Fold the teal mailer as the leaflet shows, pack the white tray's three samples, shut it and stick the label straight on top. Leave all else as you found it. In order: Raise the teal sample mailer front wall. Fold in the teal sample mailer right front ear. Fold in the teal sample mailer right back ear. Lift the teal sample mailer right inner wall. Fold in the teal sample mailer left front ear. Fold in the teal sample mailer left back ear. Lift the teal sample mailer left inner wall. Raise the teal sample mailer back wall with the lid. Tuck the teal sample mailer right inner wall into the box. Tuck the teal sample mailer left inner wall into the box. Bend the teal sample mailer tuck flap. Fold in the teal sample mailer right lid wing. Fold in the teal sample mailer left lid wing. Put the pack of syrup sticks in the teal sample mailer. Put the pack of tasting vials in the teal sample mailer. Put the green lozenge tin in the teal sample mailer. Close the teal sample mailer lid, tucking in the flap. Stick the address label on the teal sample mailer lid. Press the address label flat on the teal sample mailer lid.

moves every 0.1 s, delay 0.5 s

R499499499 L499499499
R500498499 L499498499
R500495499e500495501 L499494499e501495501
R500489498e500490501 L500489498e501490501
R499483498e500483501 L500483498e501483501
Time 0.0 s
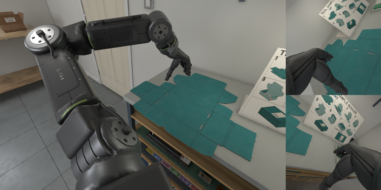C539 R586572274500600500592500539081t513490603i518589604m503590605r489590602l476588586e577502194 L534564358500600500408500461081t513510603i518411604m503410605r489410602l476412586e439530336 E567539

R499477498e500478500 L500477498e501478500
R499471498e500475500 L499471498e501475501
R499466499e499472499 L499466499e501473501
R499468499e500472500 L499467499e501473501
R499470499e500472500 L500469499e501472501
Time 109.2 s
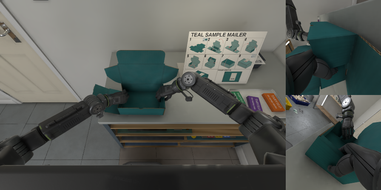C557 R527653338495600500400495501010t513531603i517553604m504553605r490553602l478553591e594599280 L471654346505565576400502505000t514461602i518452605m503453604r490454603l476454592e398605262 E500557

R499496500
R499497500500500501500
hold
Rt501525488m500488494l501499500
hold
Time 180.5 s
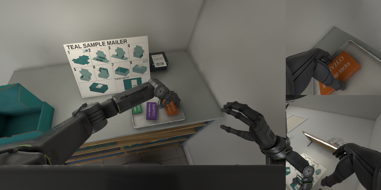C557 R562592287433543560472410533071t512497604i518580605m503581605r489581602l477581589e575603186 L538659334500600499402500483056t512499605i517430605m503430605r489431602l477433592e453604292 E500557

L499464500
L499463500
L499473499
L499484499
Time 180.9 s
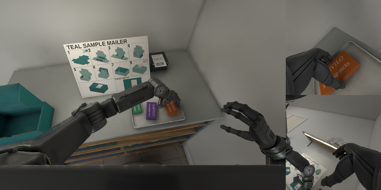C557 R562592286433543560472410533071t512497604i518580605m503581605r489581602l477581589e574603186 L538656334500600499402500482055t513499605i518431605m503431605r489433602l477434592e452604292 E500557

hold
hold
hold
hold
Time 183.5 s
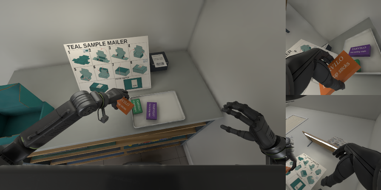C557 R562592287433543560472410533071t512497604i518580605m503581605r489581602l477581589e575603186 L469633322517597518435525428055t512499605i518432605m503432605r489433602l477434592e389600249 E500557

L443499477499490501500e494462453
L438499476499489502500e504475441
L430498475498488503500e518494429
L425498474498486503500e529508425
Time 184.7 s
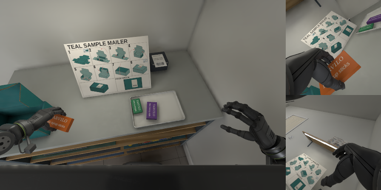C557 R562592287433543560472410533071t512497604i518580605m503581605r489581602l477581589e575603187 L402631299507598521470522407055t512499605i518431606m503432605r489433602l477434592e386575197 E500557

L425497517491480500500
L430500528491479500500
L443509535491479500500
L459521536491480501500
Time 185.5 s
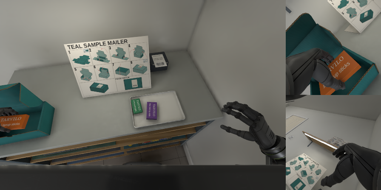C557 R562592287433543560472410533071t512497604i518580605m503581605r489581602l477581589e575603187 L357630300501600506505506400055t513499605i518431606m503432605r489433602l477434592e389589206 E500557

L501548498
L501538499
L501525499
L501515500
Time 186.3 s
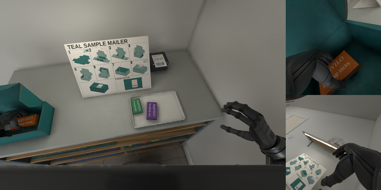C557 R562592287433544560472410533071t512497604i518580605m503581605r489581602l477581589e575603186 L348657308500600499520499402055t513499605i518431606m503432605r489433602l477434592e385594222 E500557

hold
hold
Lt499487500r501503499
L502499501
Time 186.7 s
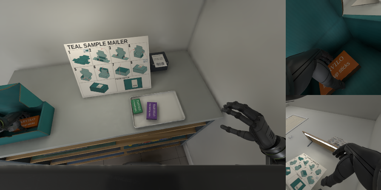C557 R562592287433543560472410533071t512497604i518580605m503581605r489581602l477581589e575603186 L348659308500600499521499402055t513499605i518431606m503432605r489433602l477434592e386595223 E500557

hold
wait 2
Lt500488500i499507499r500502500
Lt500495501i500503500m500501500r500501500
Lt500501500i500499500m500499500r500499500
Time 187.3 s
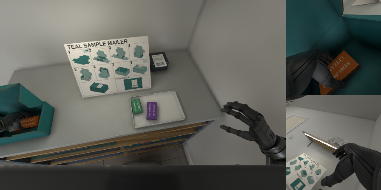C557 R562592287433543560472410533071t512497604i518580605m503581605r489581602l477581589e575603186 L348659308500600499521499402055t512500605i518432606m503432605r490433602l477434592e386595223 E500557

Lt500501500r500499500l500499500
Lt500501500i500498500m500498500r500498500l500497500
Lt500502500i500498500m500497500r500497500l500496500
Lt500504500i500495500m500495500r500495500l500495500
Lt500504500i500490500m500489500r500489500l500492500
Lt500502500r500489500l500490498
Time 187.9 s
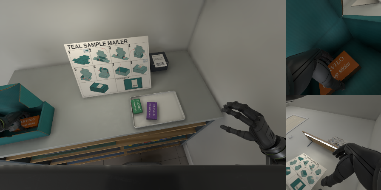C557 R562592287433543560472410533071t512497604i518580605m503581605r489581602l477581589e575603186 L348659308500600499521499402058t512501605i518431606m503431605r490432602l477434592e386595223 E500557

Lt501499500l500493498
Lt501497500l500495498
Lt501497500
Lt500498500
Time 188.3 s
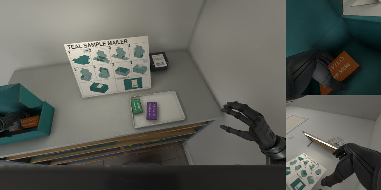C557 R562592287433543560472410533071t512497604i518580605m503581605r489581602l477581589e575603186 L348659308500600499521499402066t512505605i518426606m503427605r490428602l477429592e386595223 E500557

hold
hold
L502483496
L503463490
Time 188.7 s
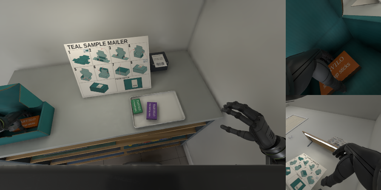C557 R562592287433543560472410533071t512497604i518580605m503581605r489581602l477581589e575603186 L348659308500600499521499402072t513504605i518419606m503419605r490418602l477419589e386595223 E500557

L505437479
L509422469500501500500t500503500i500496500m500497500r500497500l499497499
L521429469500507500500
L534447474500513500500
L551470479499519500500r500499500e515501471
L563486483499522499500e520509474
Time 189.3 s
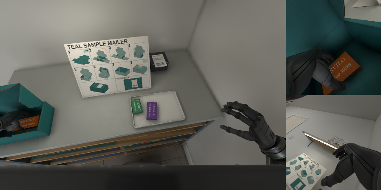C557 R562592287433543560472410533071t512497604i518580605m503581605r489581602l477581589e575603186 L349652306500600499521499402071t513503605i518419606m503419605r490418602l477418589e385591218 E500557

L572497485499524499500
L577503489500525499500
L579506493500526499500
L580507498500526499500
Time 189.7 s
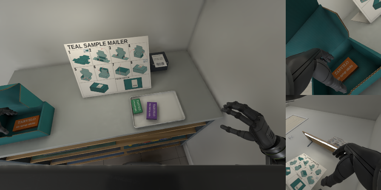C557 R562592287433543560472410533071t512497604i518580605m503581605r489581602l477581589e575603187 L354633298500600500515500401078t513506605i518415606m503416605r490416602l476417588e386586208 E500557

L579507504500526499500
L579507509500527499500
L578506513500527499500
L578506517500527498500
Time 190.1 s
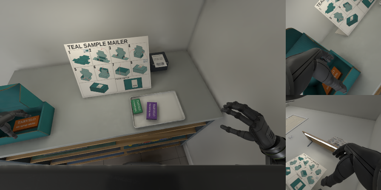C557 R562592287433543560472410533071t512497604i518580605m503581605r489581602l477581589e575603187 L375630293499600499490499400078t513506605i518415606m503416605r490415602l476416588e392589200 E500557

L577505520500527498500e475499549
L577504523500526499500e473498561
L575503525500526499500e479503570
L574503526500525499500e494517573
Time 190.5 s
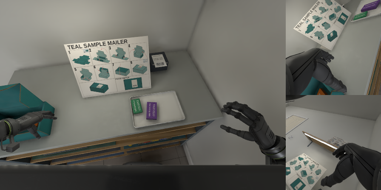C557 R562592287433543560472410533071t512497604i518580605m503581605r489581602l477581589e575603187 L400632294499600499462499407078t513506605i518415606m503416605r490415602l476416588e392590200 E500557

L573502527500524499500e512532572
L574502528500524499500e527541571
L575501529501524499500e533536573
L576500529501524499500e531521578
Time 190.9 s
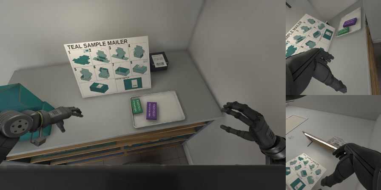C557 R562592287433543560472410533071t512497604i518580605m503581605r489581602l477581589e575603187 L428634301499600499434499425078t513506605i518415606m503416605r490415602l476416588e383590220 E500557

L576500528501523499500e532510579
L575500527500522499500e536504577
L575502526500521499500e542500573
L575502524501521500500e549499568
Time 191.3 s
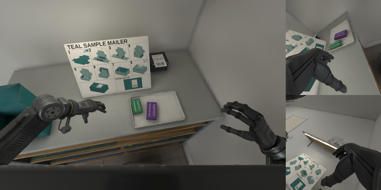C557 R562592287433544560472410533071t512497604i518580605m503581605r489581602l477581589e575603186 L448635308500600499419499442078t513506605i518415606m503416605r490415602l476416588e386598237 E500557

L576504522501521500500e553495563
L575506520501521500500e559495555
L569510517501521499500
L559513513501520499500
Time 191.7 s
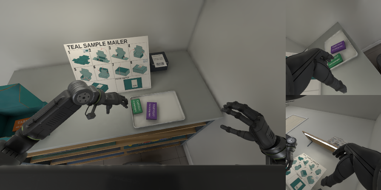C557 R562592287433544560472410533071t512497604i518580605m503581605r489581602l477581589e575603186 L475636318500600499406499467078t513506605i518415606m503416605r490415602l476416588e400604267 E500557

L539510507501514499500
L521506503
hold
hold
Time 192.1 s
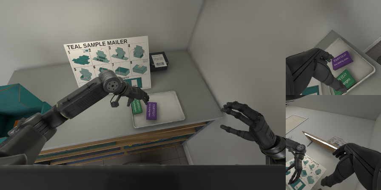C557 R562592287433543560472410533071t512497604i518580605m503581605r489581602l477581589e575603186 L498638326499600498401499490078t513506605i518415606m503416605r490415602l476416588e418603286 E500557

hold
hold
hold
hold
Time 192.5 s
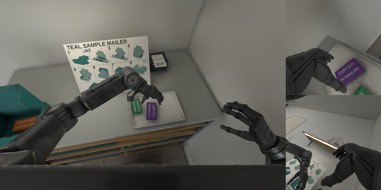C557 R562592286433543560472410533071t512497604i518580605m503581605r489581602l477581589e574603186 L511641328500600499400500505078t513506605i518415606m503416605r490415602l476416588e427603290 E500557

L498499499
hold
hold
hold
hold
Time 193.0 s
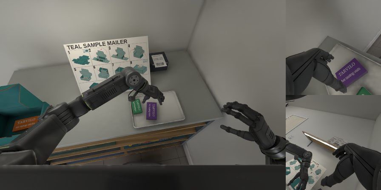C557 R562592287433543560472410533071t512497604i518580605m503581605r489581602l477581589e575603186 L511641329500600499400500505078t513506605i518415606m503416605r490415602l476416588e428603290 E500557

L501515492500502500500t500498500i500502500r500503500l500501501
L501530487t500495501i499501500m500502500
L501539487500502500500t500499500r500502500
L500538491t500498500i499500500m500501500
L500531496t500493501i500504501m500502500
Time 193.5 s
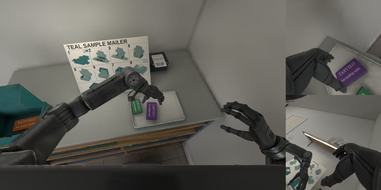C557 R562592287433543560472410533071t512497604i518580605m503581605r489581602l477581589e575603186 L511641329500600499400500505078t513506605i518415606m503416605r490415602l476416588e428603290 E500557

L500524498t500501500i501500500m500501500
L500516499t500496500i500502500m500502500
L499510499t500504499i500499499m501500500
Lt500500499m500501500
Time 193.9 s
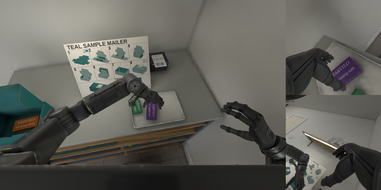C557 R562592287433543560472410533071t512497604i518580605m503581605r489581602l477581589e575603186 L511650326500600499400500507073t513503605i517416606m503417605r490418602l477418589e428606288 E500557

Lt500504499i500499499m500499500
hold
Lt500498500i500503500m500503500r500503500
Lt500495500i500506500m500505500r500505500l500502501
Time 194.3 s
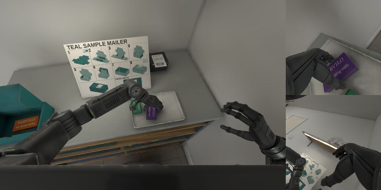C557 R562592287433543560472410533071t512497604i518580605m503581605r489581602l477581589e575603186 L511658325500600499400500507068t513499605i517419606m503419605r490418602l477418589e430608286 E500557

Lt500495500i500506500m500505500r500505500
Lt500495500i500506500m500505500r500505500l500502501
Lt500495500i500506500m500505500r500505500l500504502
Lt500495500i500506500m500505500r500505500l500504502
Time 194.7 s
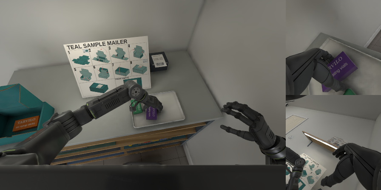C557 R562592287433543560472410533071t512497604i518580605m503581605r489581602l477581589e575603186 L511659325500600499400500507071t513502604i517419605m503419605r490418602l477418589e430608285 E500557

Lt500496500i500506500m500505500r500505500l500504502
Lt500501500i500501500m500505500r500505500l500505501
Lt500499500i500501500m500500499r500506500l500506500
Lt500492500i500503500m500500499l500507500
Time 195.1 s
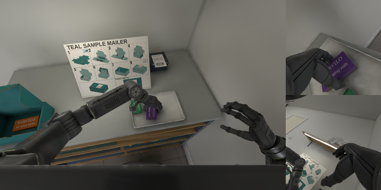C557 R562592287433543560472410533071t512497604i518580605m503581605r489581602l477581589e575603186 L511659325500600499400500507059t513496605i517426605m503425605r490424602l477420590e430608285 E500557

Lt500485499i500506500m500501500r500501500
Lt500482499i500508500m500503500r500502500
L500499499t500484499m500504500
L500495499t500484499i500510500m500505500l500502500
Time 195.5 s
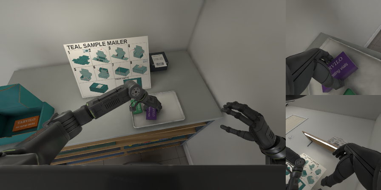C557 R562592287433543560472410533071t512497604i518580605m503581605r489581602l477581589e575603186 L511659325500600499400500507054t513496604i517429605m503430605r490430602l477427592e430608285 E500557

L500489499i500510499r500504499
L499478499
L499470499
L499464499
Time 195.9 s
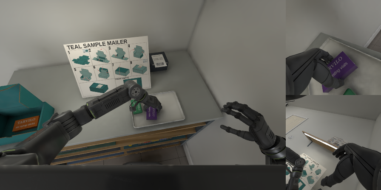C557 R562592287433543560472410533071t512497604i518580605m503581605r489581602l477581589e575603186 L511659325500600499400500507051t513493605i517430605m503430605r489430602l477432592e430608285 E500557

L499464499
L499473499
L499485499
Lt499483498r501503500
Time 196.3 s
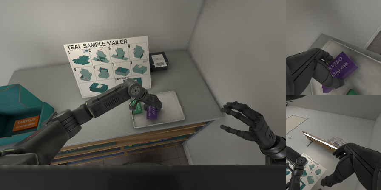C557 R562592287433543560472410533071t512497604i518580605m503581605r489581602l477581589e575603186 L511655325500600499400500507051t514494605i517431605m503431605r489431602l477433592e429608286 E500557

hold
hold
hold
L493494501500491497500
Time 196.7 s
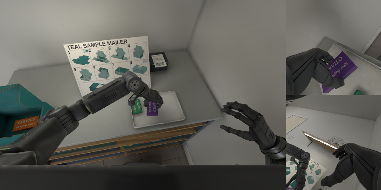C557 R562592287433543560472410533071t512497604i518580605m503581605r489581602l477581589e575603186 L511644325500600499400500507051t514494605i517431605m503431605r489432602l477433592e427605288 E500557

L483489502500481494500
L463488503501472491500
L444489502502468490500
L430492498502469490500
L424494493503471491500
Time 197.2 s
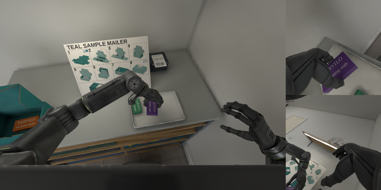C557 R562592287433543560472410533071t512497604i518580605m503581605r489581602l477581589e575603186 L511644325500600499400500507051t513494604i517431605m503431605r490431602l477433592e427605288 E500557

L423495487503473492500
L423496482504475494500
L424495478504477494500
L425495475504478495500
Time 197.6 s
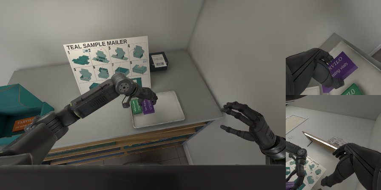C557 R562592286433543560472410533071t512497604i518580605m503581605r489581602l477581589e575603186 L500640327509600502403509477051t513494604i517431605m503431605r490431602l477433592e411606277 E500557

L426495473503479496500
L429494472503481497500
L441494475502484498500t498483499m500504499r500503500l501501500
L453495480501488499500
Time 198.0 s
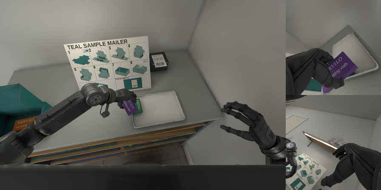C557 R562592287433543560472410533071t512497604i518580605m503581605r489581602l477581589e575603186 L479639324516598508414518452051t513494604i517431605m503431605r490431602l477433592e395602262 E500557

L463496483501490500500
L467497485500491500500
L467496484500491500500
L464496484500491500500e499482465
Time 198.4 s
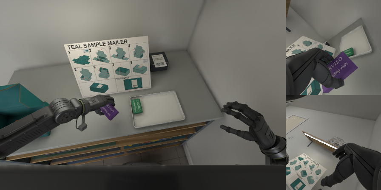C557 R562592287433543560472410533071t512497604i518580605m503581605r489581602l477581589e575603186 L452637316519597518431526432051t513494604i517431605m503431605r490431602l477433592e376580240 E500557

L461496483500490501500e506497450
L454495482500488501500e516512434
L444493478499485502500t501483498l499501500e529524420
L435492475499483502500e539529419
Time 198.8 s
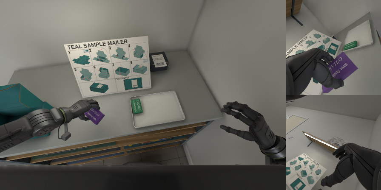C557 R562592287433543560472410533071t512497604i518580605m503581605r489581602l477581589e575603186 L439635310517596521440527424051t512494605i517431605m503431605r490431602l477433592e372567233 E500557

L430491474498482502500e547535425
L428492476497482502500e550541441
L427492479495481502500e548546460
L426493483494481501500e543550480
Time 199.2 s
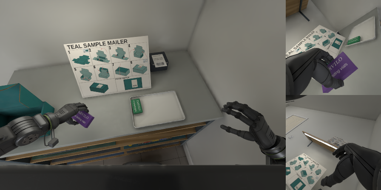C557 R562592287433543560472410533071t512497604i518580605m503581605r489581602l477581589e575603186 L428634306516596522448527419051t512494605i517431605m503431605r490431602l477433592e373566221 E500557

L425494489493480501500e534552500
L425497496493480501500e519545516
L426499505492479501500e499527527
L427502514491479501500e482510535
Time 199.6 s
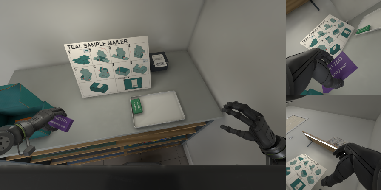C557 R562592287433543560472410533071t512497604i518580605m503581605r489581602l477581589e575603187 L403631298508597522466524409051t513494604i517431605m503431605r490431602l477434592e390579195 E500557

L430505525490479500500e470497543
L436510533490480500500
L447517537490481500500
L460523534491484500500
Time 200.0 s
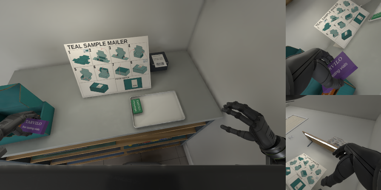C557 R562592287433543560472410533071t512497604i518580605m503581605r489581602l477581589e575603187 L382629294503598518483518403051t513494604i517431605m503431605r490431602l477434592e397591194 E500557

L477532523494489501500
L490538511
L498541503499498501500
L501539500
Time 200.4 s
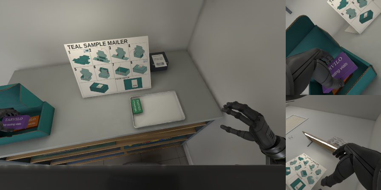C557 R562592287433543560472410533071t512497604i518580605m503581605r489581602l477581589e575603187 L356631301501600506509506401051t513494604i517431605m503431605r490431602l477434592e387591211 E500557

L501533500
L501526500
L501518501
L501510501
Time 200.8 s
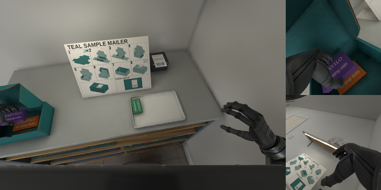C557 R563592287433544560472410533071t512497604i518580605m503581605r489581602l477581589e575603186 L348640307500600500520500402051t513494604i517431605m503431605r490431602l477434592e385591218 E500557

L502505500
hold
hold
hold
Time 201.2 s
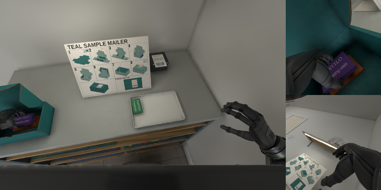C557 R562592287433543560472410533071t512497604i518580605m503581605r489581602l477581589e575603186 L348652308500600499520499402051t513494604i517431605m503431605r490431602l477434592e387596221 E500557

hold
hold
hold
L501499500
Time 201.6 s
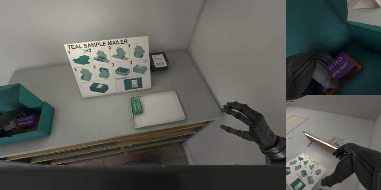C557 R562592287433543560472410533071t512497604i518580605m503581605r489581602l477581589e575603186 L348654308500600500520500402051t513494604i517431605m503431605r490431602l477434592e387596222 E500557

hold
hold
Lt500490500i500505500m500502499r500502500
Lt500498500i500501500m500501500r500501500
Lt500501500i500499500m500499500r500499500l500499500
L501499500t500501500i500498500m500498500r500498500l500498500
Lt500501500i500498500m500498500r500497500l500497500
Lt500502500i500498500m500497500r500497500l500497500
Lt500506500i500492500m500492500r500491500l500490499
Lt500504500l500489498
Li500495500
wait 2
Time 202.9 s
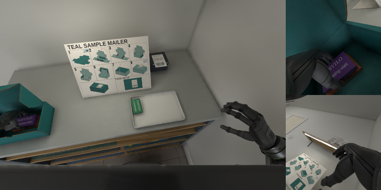C557 R562592287433543560472410533071t512497604i518580605m503581605r489581602l477581589e575603186 L348654308500600500520500402056t513497604i518428605m503429605r489429602l477431592e387596222 E500557

hold
L502485496
L503469491t500499500
L505448479
